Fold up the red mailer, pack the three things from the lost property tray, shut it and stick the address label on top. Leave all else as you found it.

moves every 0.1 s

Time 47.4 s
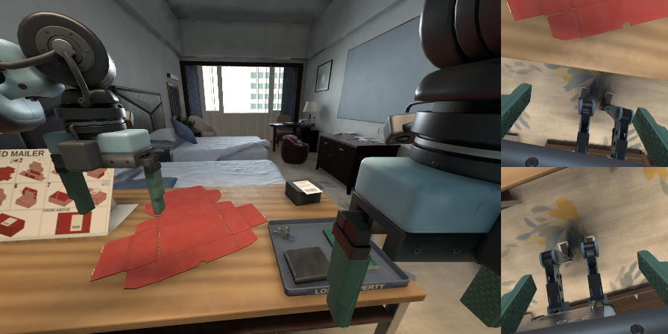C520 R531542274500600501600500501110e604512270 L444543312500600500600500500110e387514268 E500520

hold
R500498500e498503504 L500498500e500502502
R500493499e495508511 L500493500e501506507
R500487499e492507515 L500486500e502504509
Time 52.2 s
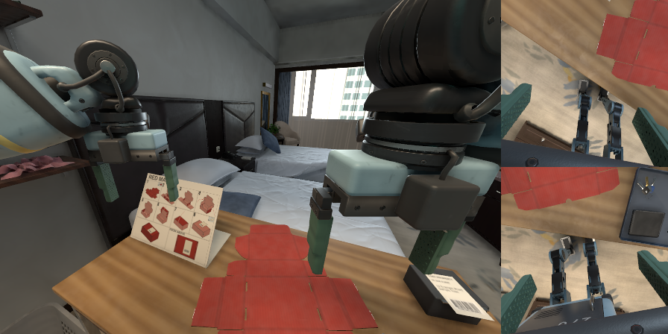C520 R531544286500600501600500500110e599526285 L445545324501600499600499500110e391524281 E500520

L508505498497500497500
L511506497496500496500
L514507496495499495500e502502502
L516508495494499494500e502502502
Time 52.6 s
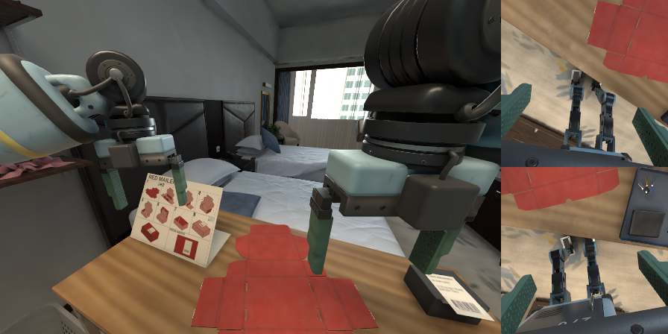C520 R531544286500600501600500500110e599526285 L450548323507599493600493501110e392525282 E500520

L519509493493499493500e503502503
L521510492492498492500e503505504
L524511490490498492500e504507505
L526511489488497491500e505507506
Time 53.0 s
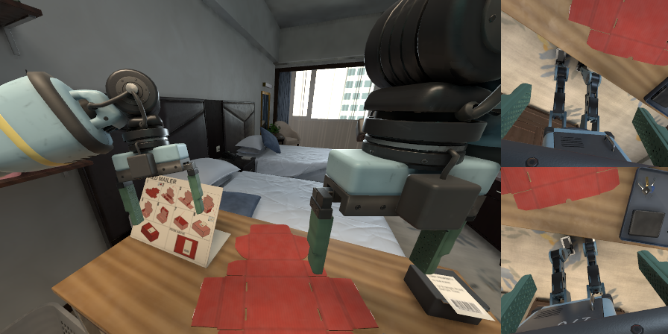C520 R531544286500600501600500500110e599526285 L460552319519596479598481506110e394527284 E500520

L529509488487496490500e505508506
L530508486486496489500e505511507
L532507485484495489500e507511508
L533504485482493489500e507509507
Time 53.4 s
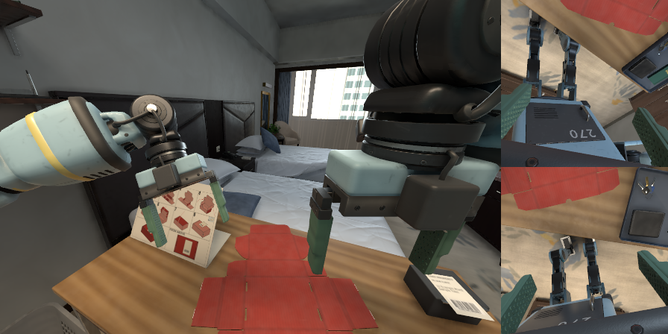C520 R531544286500600501600500500110e599526285 L474556313536585461593469519110e397531287 E500520

L534502484480492489500e507510507
L535499484478492489500e507513508
L535497486476491490500e508516508
L536494489473489490500e509514508
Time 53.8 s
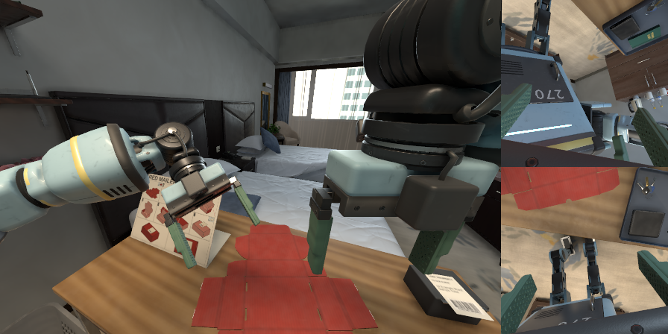C520 R531544286500600501600500501110e599526285 L490555306555560442583465543110e400537290 E500520

L535492491471488491500e508514507
L534490494469488493500e510517508
L534488499468488494500e510518507
L533489504466487495500e509518506
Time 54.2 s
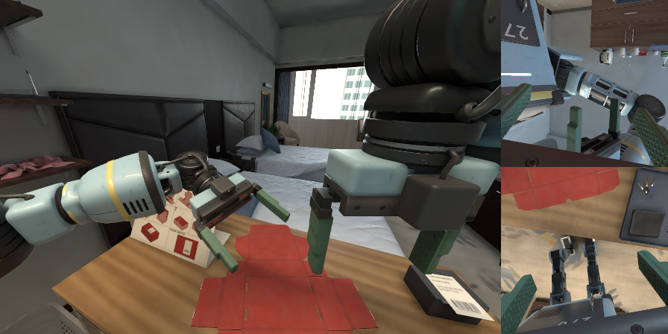C520 R531544286500600501600500501110e599526285 L506551304571523434570485570110e405544294 E500520

L532490510463487496500e510518506
L530491516461487498500e509521505
L530495522460487500500e510522505
L528500527459487501500e510520504
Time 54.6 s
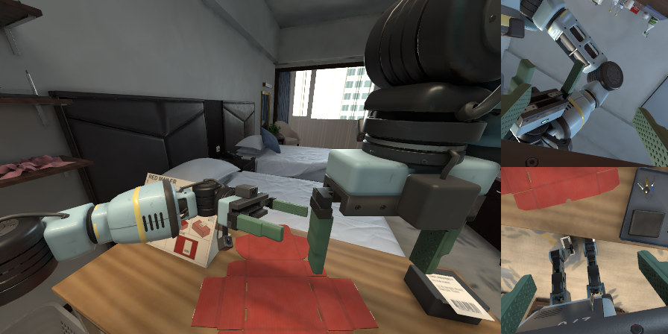C520 R531544286500600501600500500110e599526285 L519548312584485448554530578110e409552296 E500520

L527507531457488502500e510521503
L526514535455489503500e512520503
L526522537454489505500e512521502
L527528539454489508500e512518502
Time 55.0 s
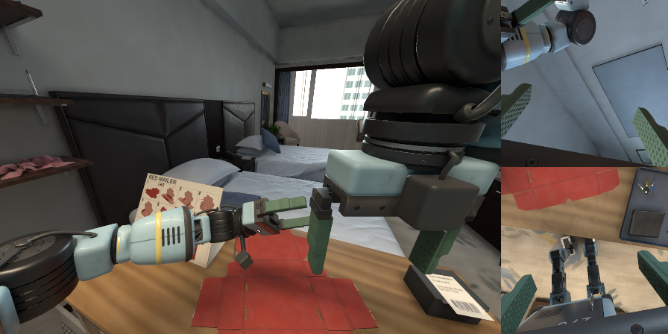C520 R531544286500600501600500500110e599526285 L531555328592465482539579548110e415561297 E500520

L528534538454488510500e513512502
L528535533458488513500e513505502
L527533526463489515500e514497503
L524533519468490517500
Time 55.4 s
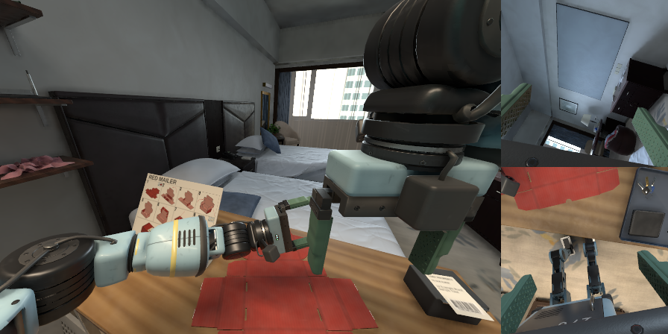C520 R531544286500600501600500501110e599526285 L541568340597479512521598502110e421563299 E500520

L519532514471491518500
L514532509472491519500
L510535505471490519500
L504536503470489518500
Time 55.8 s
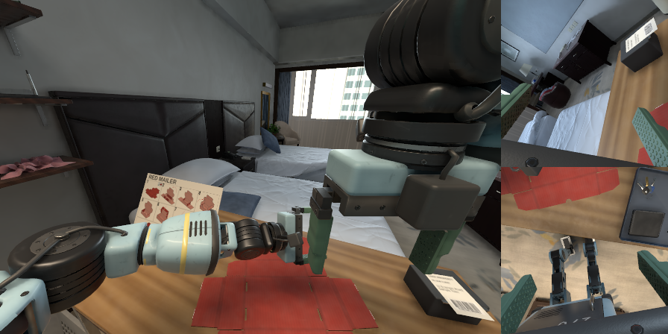C520 R531544286500600501600500500110e599526285 L548583345595515528497591460110e426558300 E500520

L498537504468487516500
L492535506467483514500e510495501
L487534507466480513500e509496500
L483529509468478511500
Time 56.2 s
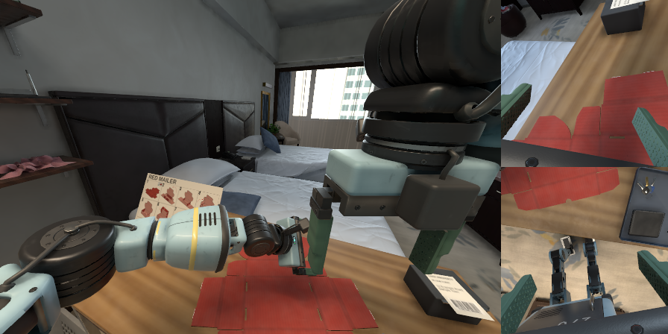C520 R531544286500600501600500501110e599526285 L544600348578553533499553415110e431556300 E500520

L481525507470476509500
L480524506472475507500
L480520505475475507500
L479518503476475507500
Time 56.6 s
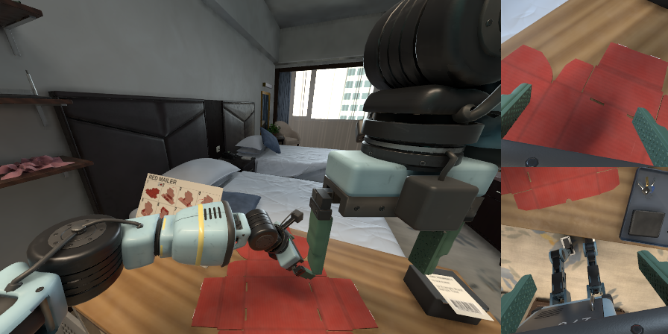C520 R531544286500600501600500501110e599526285 L536609350561572532526520406110e434555300 E500520

L479515500478475507500e505502500
L480514499480476506500
L480513497482476506500
L480510497483476507500
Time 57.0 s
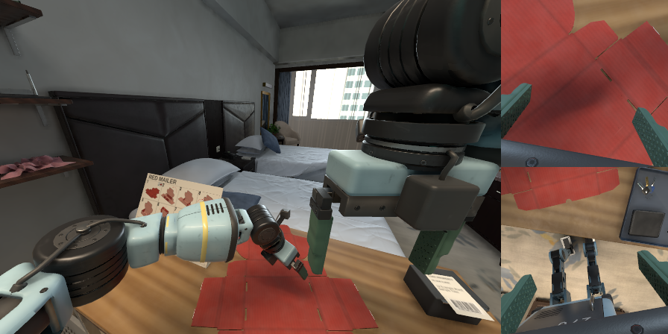C520 R531544286500600501600500500110e599526285 L526616349540588526563494423110e436555300 E500520

L481509495484477507500e506501500
L482507494486478507500e505503500
L483506493487479507500e503501499
L483505494489480507500e505500500
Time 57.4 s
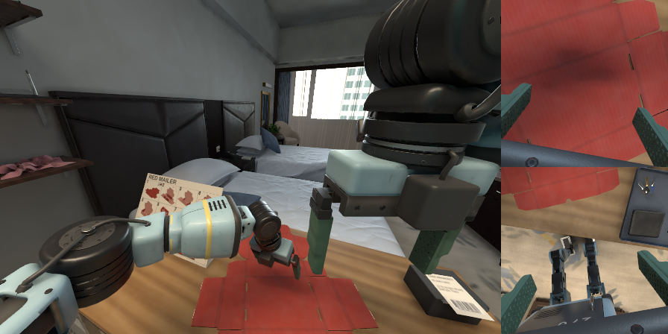C520 R531544286500600501600500500110e599526285 L518619346523596517586488450110e438556300 E500520

L484503494490482507500e505500500
L486502493491483506500e504500500
L487502493492484506500e503501500
L488501494493486506500
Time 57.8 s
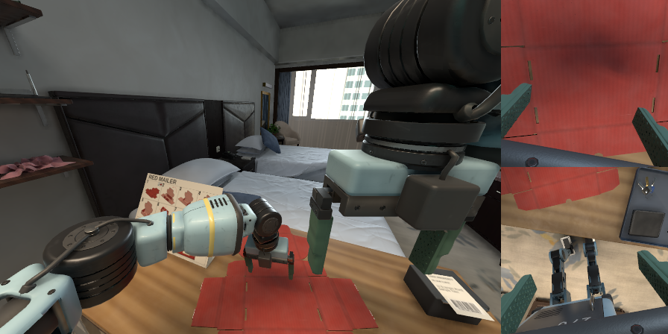C520 R531544286500600501600500501110e599526285 L512620343511599508597491476110e439556300 E500520

L490500494494488505500
L491499495495489505500
L492501495496490505500
L493500496497492504500
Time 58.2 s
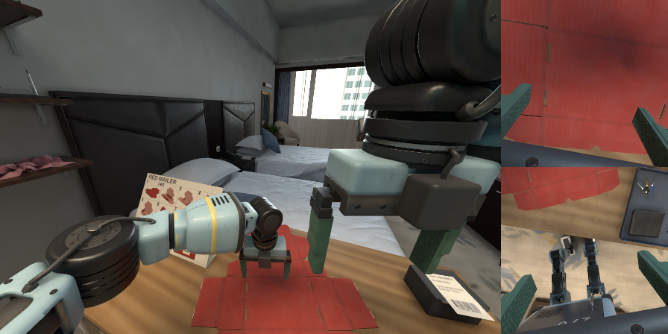C520 R531544286500600501600500500110e599526285 L508620341503600503600497492110e441555300 E500520

L495499497497493503500
L496499498498495502500
L497500498499497501500
L498500499499498501500
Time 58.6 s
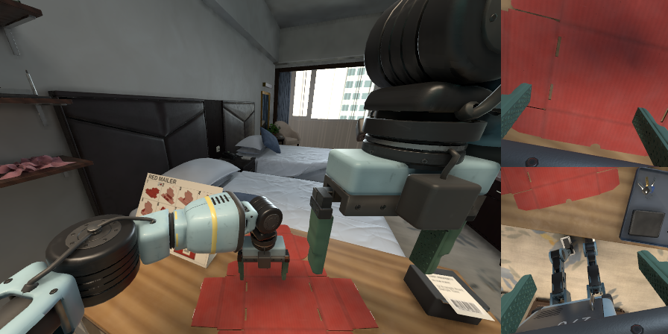C520 R531544286500600501600500501110e599526285 L506620340500600500600500499110e441555300 E500520

hold
hold
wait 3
L500500499
hold
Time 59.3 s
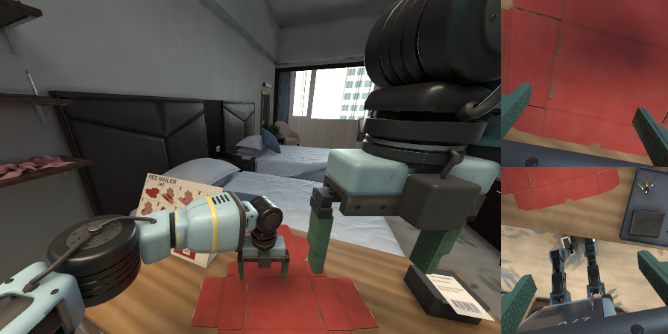C520 R531544286500600501600500500110e599526285 L506620340500600500600500500110e441555300 E500520

hold
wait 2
R499501499499500501500
R497503497498501501500
R495505496496501502500e501501500
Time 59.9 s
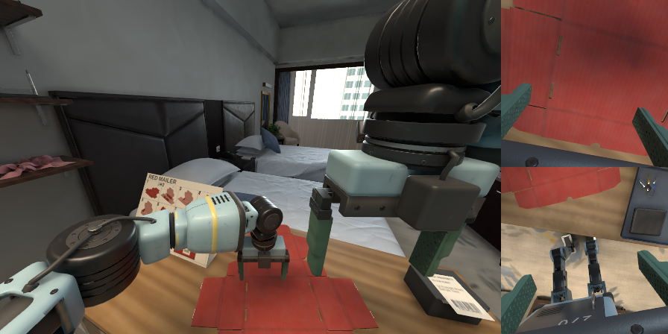C520 R531544286499600500600501500110e599526285 L506620340500600500600500500110e441555300 E500520

R493506494495501503500e503501499
R492508492493502504500e502503500
R490509490491503506500e503505500
R488510489490504507500e505505499
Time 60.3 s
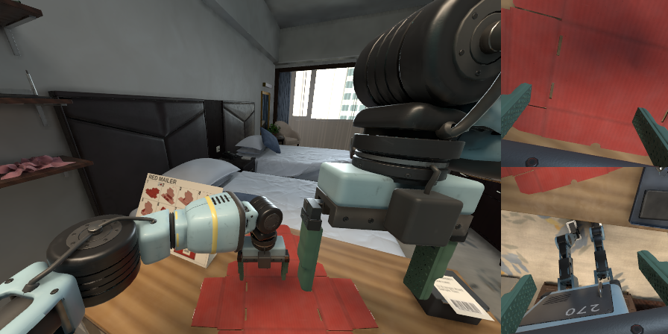C520 R527548282492599489600507497110e601527285 L506620340500600500600500500110e441555300 E500520

R486510487488505507500e505505499
R484509484486506507500e504506500
R483508483485507508500e504507500
R482508482483509509500e507509499 L500500500
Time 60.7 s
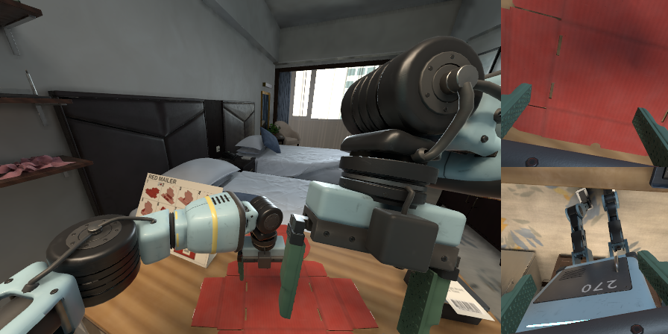C520 R520552276480593470598516485110e602530284 L506620340500600500600500500110e441555300 E500520

R481506482481510509500e507509499 Le500504500
R479503483479512509500e506509499
R477501484477514508500e507508498
R477498486475516508500e508508497
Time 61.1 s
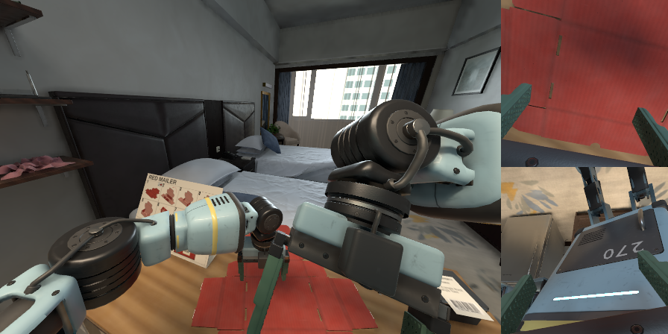C520 R512554269464579451592521465110e605534284 L506620340500600500600500500110e441556300 E500520

R476496490473518508500e508513498
R476493495472520507500e509511498
R476494501470522505500e508511497
R476493508469523504500e508512497
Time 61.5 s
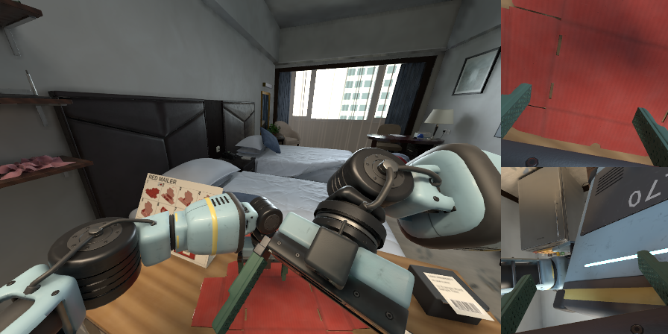C520 R500551265437547437572505431110e609538283 L506620340500600500600500500110e441556300 E500520

R477495515468525503500e509512496
R480499523467527501500e510514495
R483505531466528499500e510515495
R486511537465529498500e510511494
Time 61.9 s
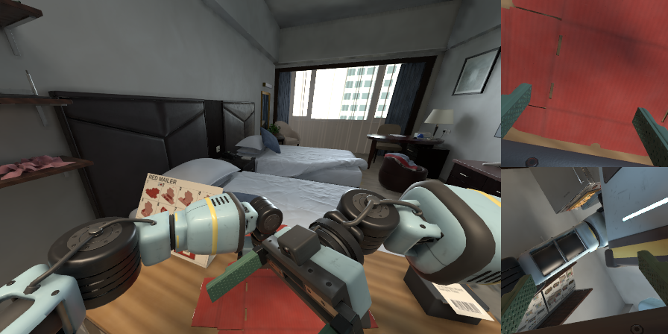C520 R491551275414516452541466415110e613544281 L506620340500600500600500500110e441556300 E500520

R490520541464530496500e511510493
R497529544464531494500e509513493
R503539545464531492500e509513493
R510549544464531491500e511512492
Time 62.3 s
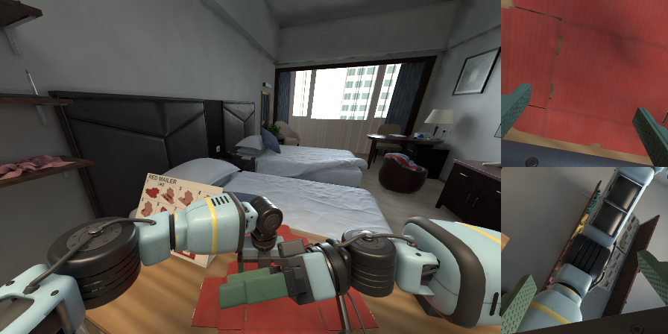C520 R489563294401508490500421439110e617549278 L506620340500600500600500500110e441556300 E500520

R517558538465531489500
R525567532465530486500
R531572523465529485500
R537574514466529484500
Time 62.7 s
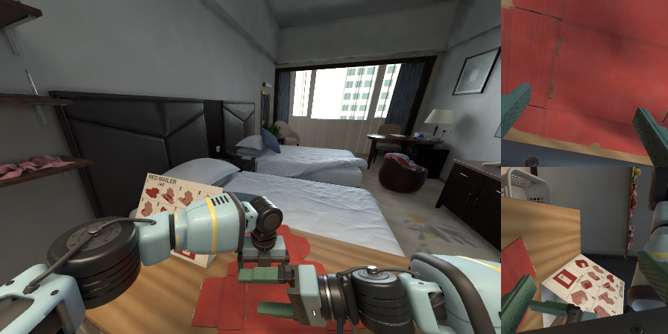C520 R499591309408531525467406496110e621553275 L506620340500600500600500500110e441556300 E500520

R536560514471529485500e505507495
R532538522477528486500e500502500
R529524524480526487500e496496504
R529520520480524487500e495495505
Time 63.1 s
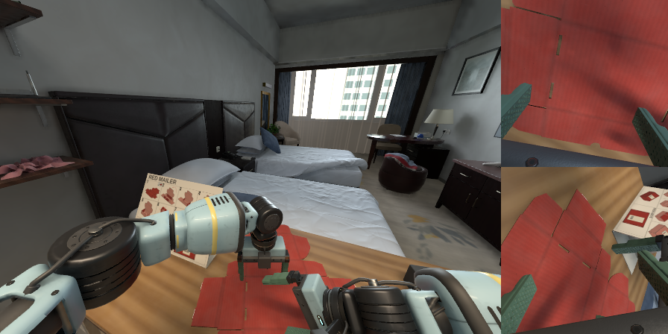C520 R514611317433562541458423548110e622555274 L506620340500600500600500500110e441556300 E500520

R530519513481523488500e495496505
R530517506482522488500e497496504
R529514499482520488500e496496504
R527511495483518488500e496496504
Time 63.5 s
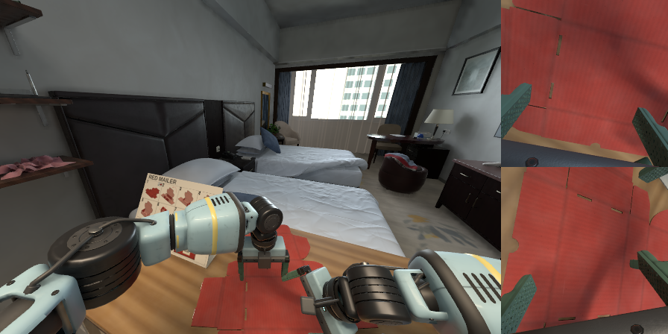C520 R527619320459583538468448579110e620553276 L506620340500600500600500500110e441556300 E500520

R525509492484516489500e496497504
R523506490485514490500e495497504
R521504488486512490500e497498503
R519502486487511490500
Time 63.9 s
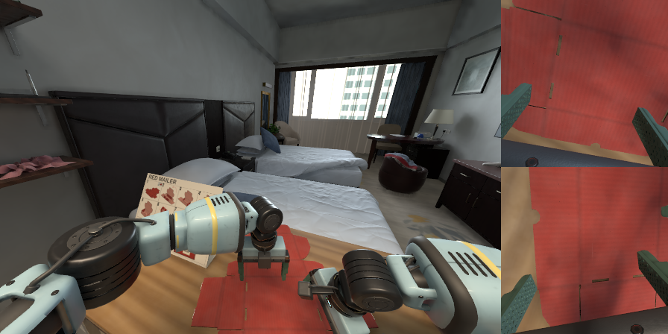C520 R538622316481595524481473594110e619552277 L506620340500600500600500500110e441556300 E500520

R516501486488509491500
R514499487489508493500
R512498488490507493500
R510497489492506494500e498501502
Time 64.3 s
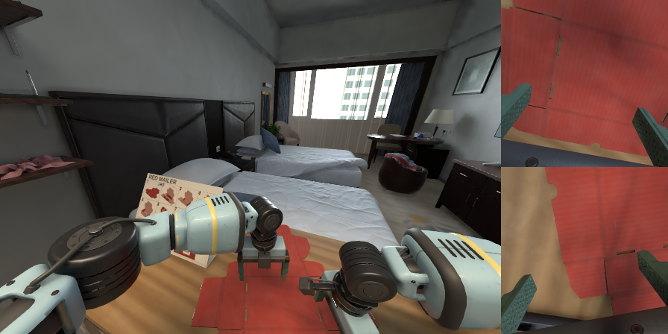C520 R544622310494599509492491599110e617550278 L506620340500600500600500500110e441556300 E500520

R506496491494506496500
R503497493495505497500
R501497496496504498500
R501498498
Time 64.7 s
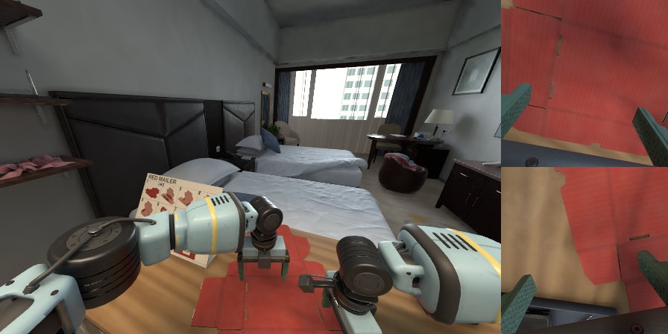C520 R546620306500600501499499600110e617550279 L506620340500600500600500500110e441556300 E500520

hold
hold
hold
E500512
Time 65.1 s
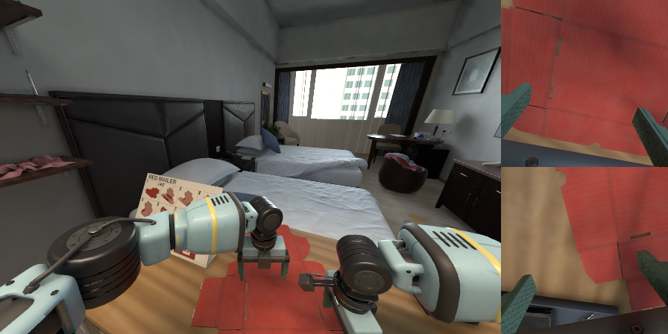C520 R546620306500600500500500600110e617550278 L506620340500600500600500500110e441556300 E500520

E500539
E500570
E500590
E500589
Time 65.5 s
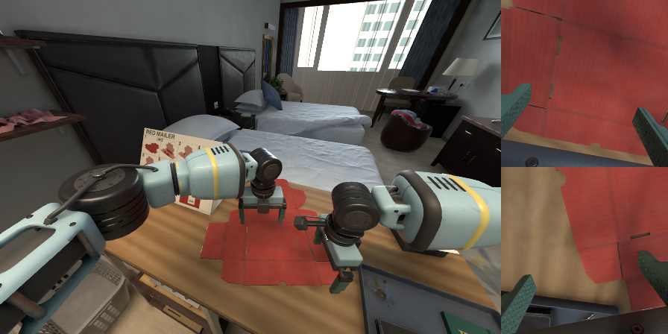C537 R546614308500600500500500600110e617544280 L506614341500600500600500500110e441550301 E500537

E500566
hold
hold
hold
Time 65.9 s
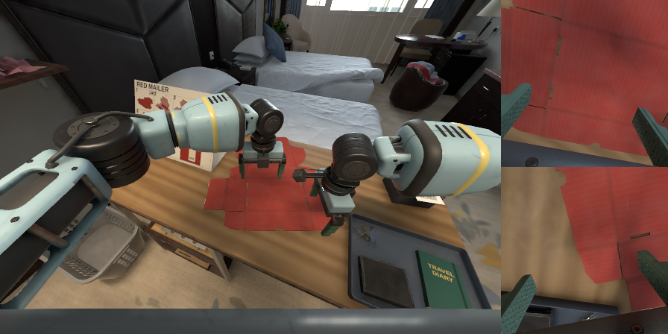C547 R546610309500600500499500600110e617540282 L506610343500600500600500500110e441546302 E500547

hold
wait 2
R499501499499500500460 L501503500500500500470
R496506496499500500460 L503521503
R492512494500500499460 L505540505501500500500
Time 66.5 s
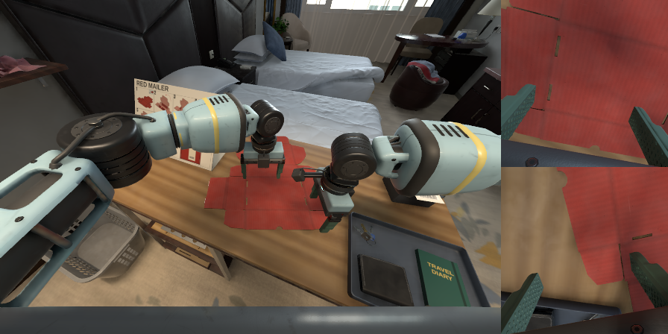C547 R545611309500600500499500600087e616541282 L506614343500600500600500500095e442549302 E500547

R490515493500500499460 L505545504
R490515492500500500460 L504539502
R490514492500500500460 L502529501e508513497
R490515492500500500460 L501519500
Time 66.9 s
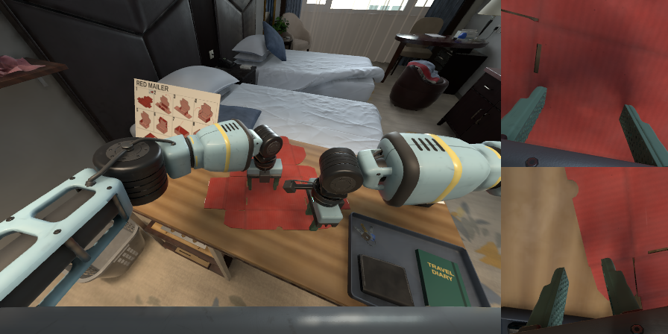C547 R541618305501600500500500600030e612544285 L508631344500600500600500500080e446558301 E500547

R490515492500500500470 L500511501
R490516492 L500510500
R494522496 L500506500
R499529499
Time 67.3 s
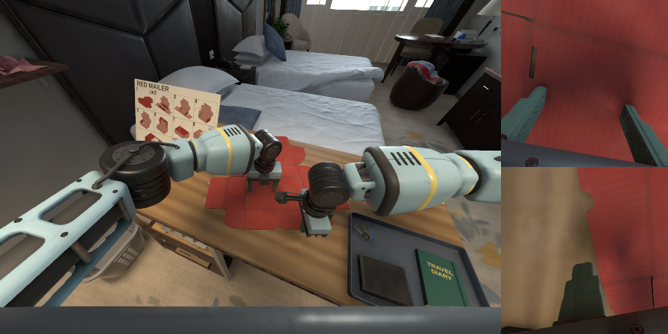C547 R537626303501600500499500600000e609549288 L508634345500600501600500500080e448560301 E500547

R501525501
R500516501
R500510500
R500507501
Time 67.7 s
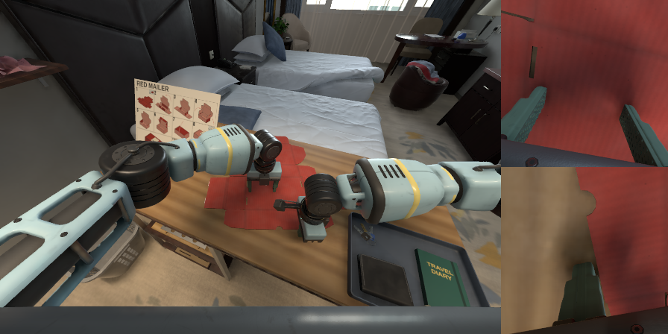C547 R537633303501600500500500600000e608553288 L508634345500600501600500500080e447560301 E500547

hold
hold
R499504506 L500511500
R498502511e495497504 L500516500
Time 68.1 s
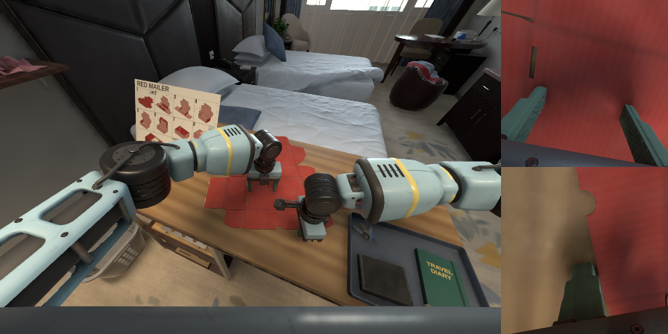C547 R537633304501600499500501600000e608554289 L508634345500600501600500500080e448560301 E500547

R498501512 L500517500
hold
R499500506502500501500
R499499506503500501500
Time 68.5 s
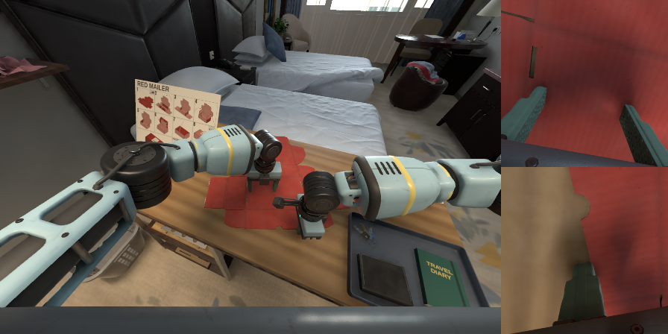C547 R537633305501600500499500600000e607553290 L508634345500600501600500500080e448560301 E500547

R499497507505500501500
R499495507508500500500
R499494507510500500500
R499494507512500501500
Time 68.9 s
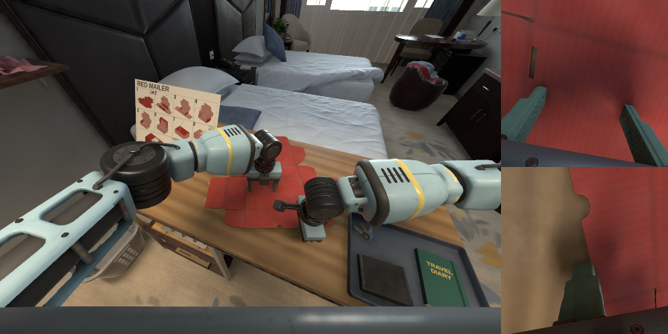C547 R537631305501599511499489599000e608552289 L508634345500600501600500500080e448560301 E500547

R499493508515500501500
R499492508517500501500
R499492509518500501500
R499491510519500500500
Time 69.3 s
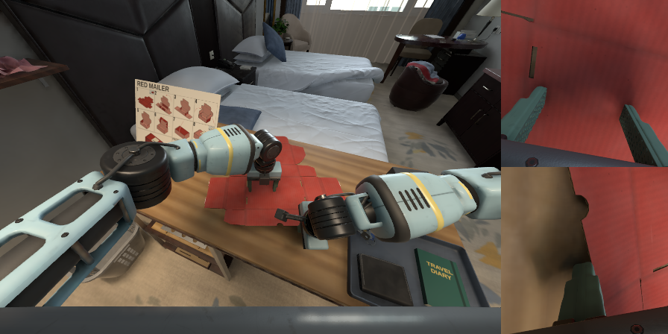C547 R537629306501594534499466594000e610553288 L508634345500600501600500501080e448560301 E500547

R499490511519500500500e499502501
R499490512519499501500e498501501
R499489514520499501500e498506500
R499490515519500501500e497510500
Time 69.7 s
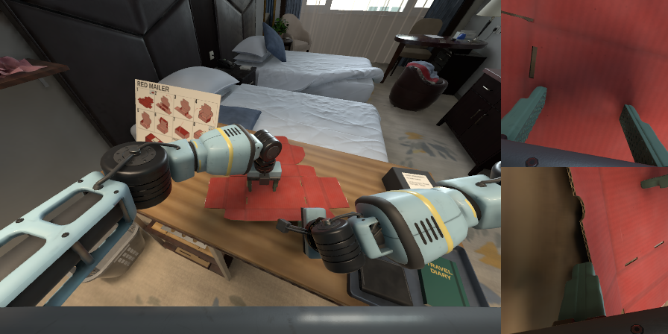C547 R537625308500583556499444583000e609555288 L508634346500600501600500501080e448560301 E500547

R499491515517500501500e497507501
R499491517514500500500
R499492518508500500500
R499494519
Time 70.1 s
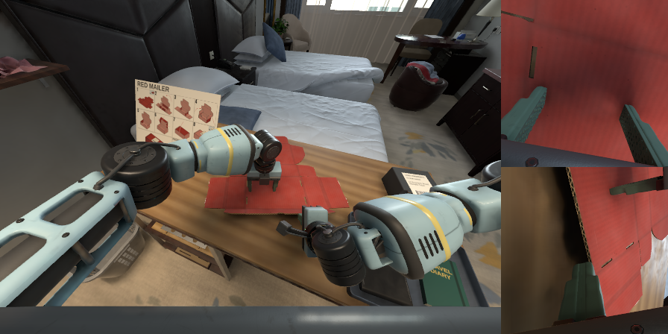C547 R537621313500571570499430571000e608557289 L508634346499600502600500501080e448560301 E500547

R499495522
R499496522
R499499523
R499502523
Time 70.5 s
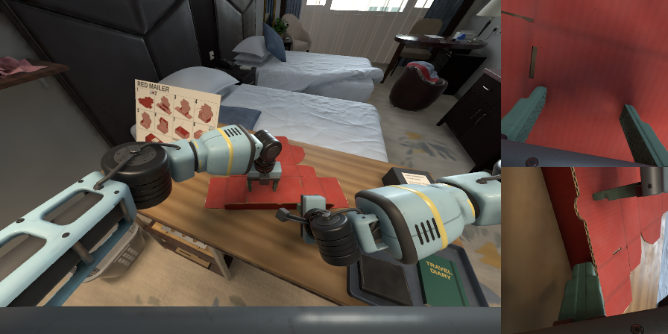C547 R537619320500571571499429571000e609554289 L508634346500600502600500501080e448560301 E500547

R499505523
R500506520e498496502
R501508518
R501510517
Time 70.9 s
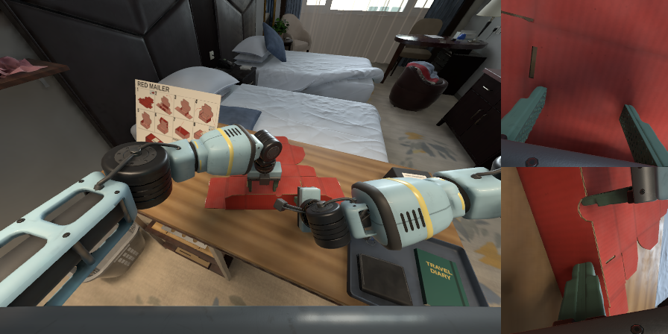C547 R536621328500570571499429570000e608553289 L508634346500600501600500501080e448560301 E500547

R501513514
R501514512
R502513511
R502512509
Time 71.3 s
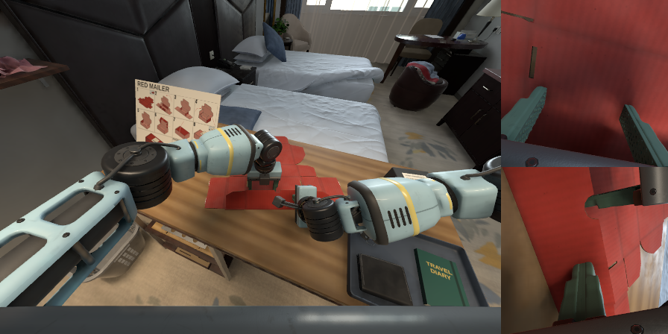C547 R536625332500570571499429570000e607555290 L508634345500600501600500501080e448560301 E500547

R502509505
hold
hold
hold
